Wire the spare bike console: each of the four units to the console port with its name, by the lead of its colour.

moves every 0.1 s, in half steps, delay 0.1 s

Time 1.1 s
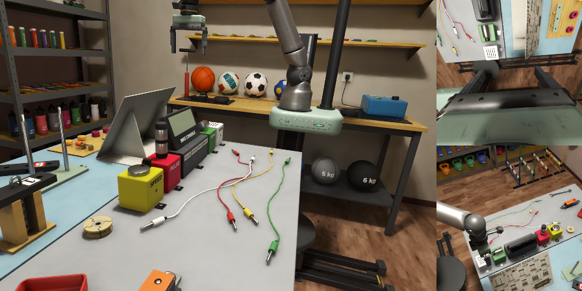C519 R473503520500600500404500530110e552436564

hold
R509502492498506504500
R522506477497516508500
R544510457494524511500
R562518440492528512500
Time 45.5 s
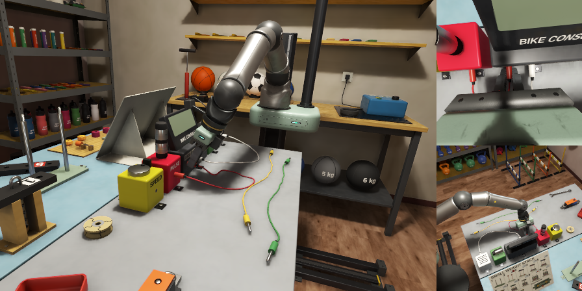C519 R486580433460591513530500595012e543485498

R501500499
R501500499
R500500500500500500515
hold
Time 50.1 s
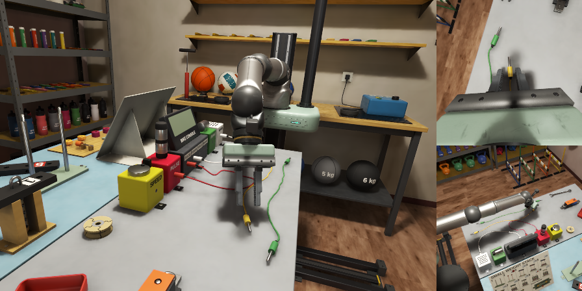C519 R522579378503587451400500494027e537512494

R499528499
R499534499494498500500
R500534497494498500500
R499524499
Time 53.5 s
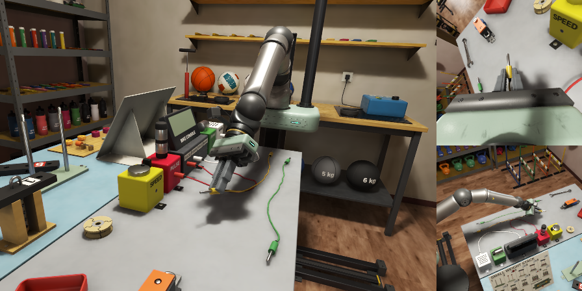C519 R503573381463565433443541571011e556491493

R471502504488534490500
R474502505486534491500
R474502505488532492500
R474506507489532491500
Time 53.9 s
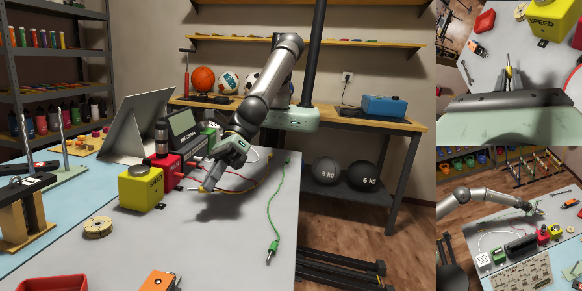C519 R497573382452562438466552579011e563497490

R473508509488534490500
R474508507486534491500
R474510505488532492500e506540495
R474512505489532491500
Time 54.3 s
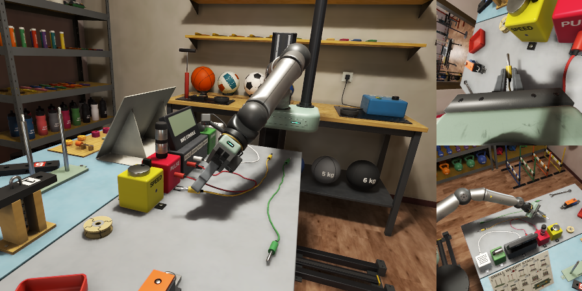C519 R491575384442561446490561579011e567506488

R473512509488534490500
R477514507486532491500
R480516505488528492500
R483514505492524494500
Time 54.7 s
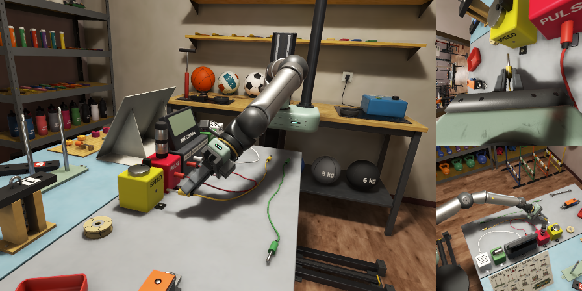C519 R485578385433560457516569571011e564515487

R491508502496514496500
hold
hold
hold
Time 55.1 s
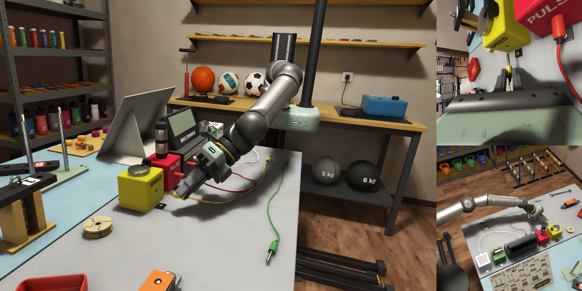C519 R484579386432561460522570569011e562518487

R493500504499498499500
R486500505
R481500506
R481500506
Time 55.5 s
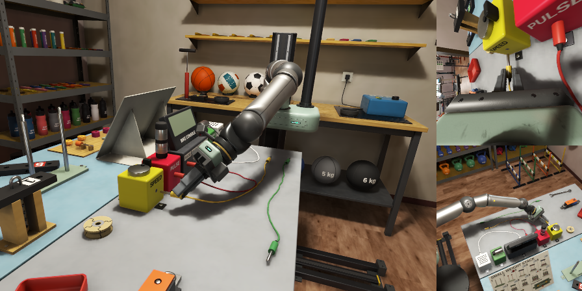C519 R481579387433561459522570568011e561517488

R480500508
R478500506
R477500507
R477502507
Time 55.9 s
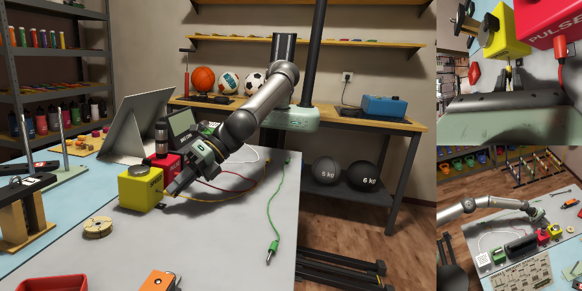C519 R477579388433561458521570568011e558517488

R475502512501504501500
R472504517
R468506521504506502500
R461508525506508503500
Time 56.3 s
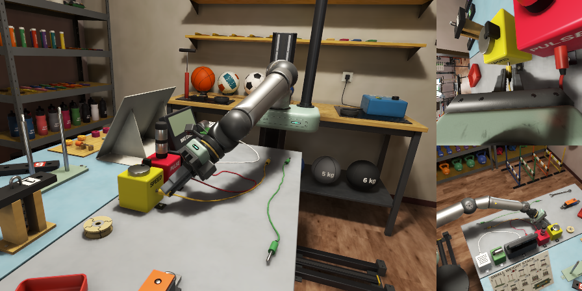C519 R474579389432561459521570569011e557517488

R459508526506510503500
R456508529
R450508532
R448508532
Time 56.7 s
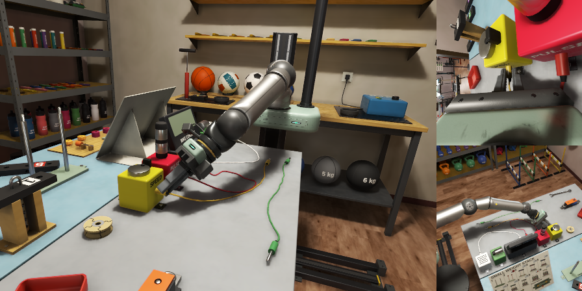C519 R473579389433561459521570569011e556517488

R448510532
hold
hold
R465506521503506503500
R484504509500502500500
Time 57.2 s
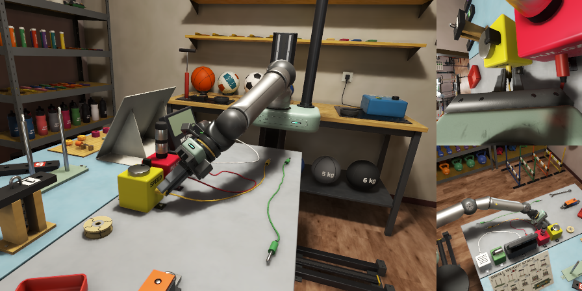C519 R473579389433562458521570569011e556516489

R493502504
R500502500
R499500501
R499500501501502501516
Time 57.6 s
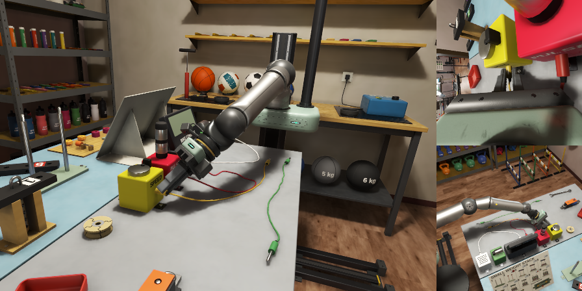C519 R473579389433562458522570568011e556517489

hold
hold
hold
hold
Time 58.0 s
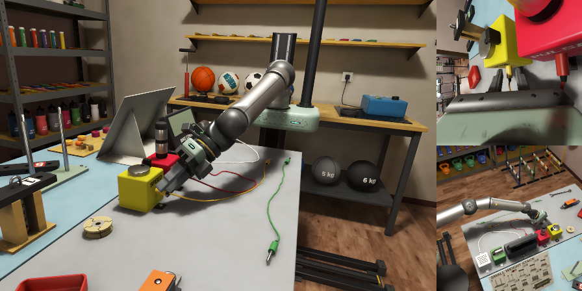C519 R473579389433562459522569569027e556517488

hold
hold
hold
R507486505
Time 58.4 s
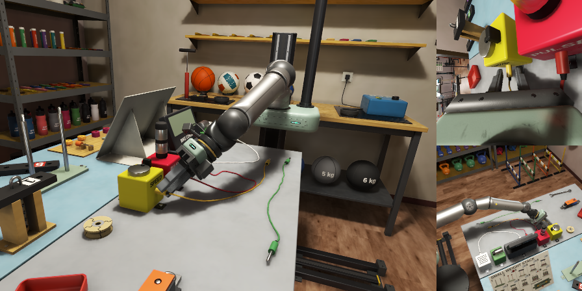C519 R473579389433562459522569569027e556517488

R515472511499502499500
R531464528500510494500
R546468547503520489500
R557478562506528483500
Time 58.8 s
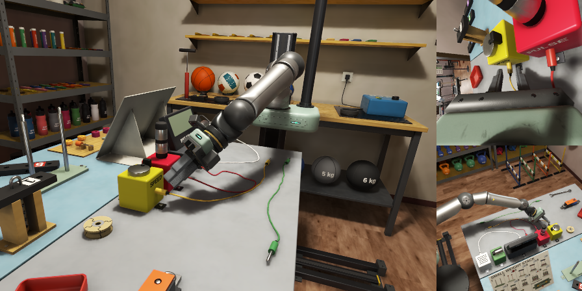C519 R480573395433565464530568567027e566505488

R558492569508534482500
R559500571508534482500
R561504572507534480500
R561504572507536480500
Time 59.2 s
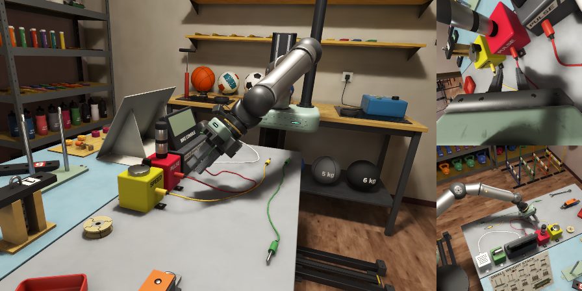C519 R495572413437577486558558558027e578495490

R561504572508536482500
R562506571508534482500
R562506571507534480500
R562504571507534480500
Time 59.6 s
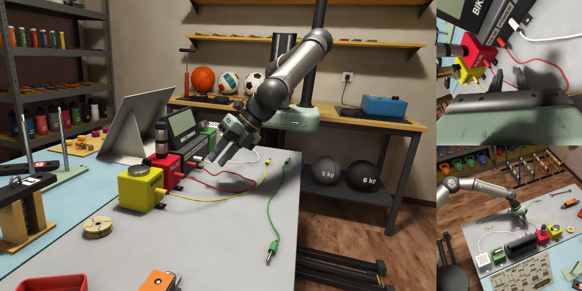C519 R506573426446584503576547545027e585488493

R562504571508534479500
R564504569508534479500
R564504569508534482500
R564504569508534482500
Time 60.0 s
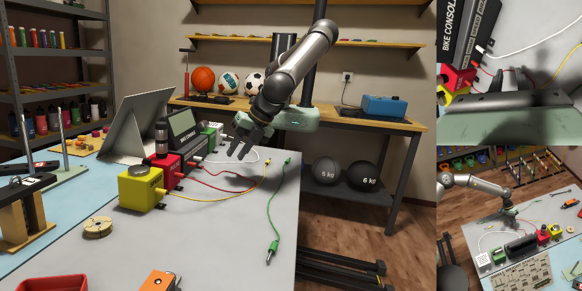C519 R520574442461590519591534525027e590481497

R565504568507534480500
R565504568507534480500
R566506567507534480500
R564510566507534480500
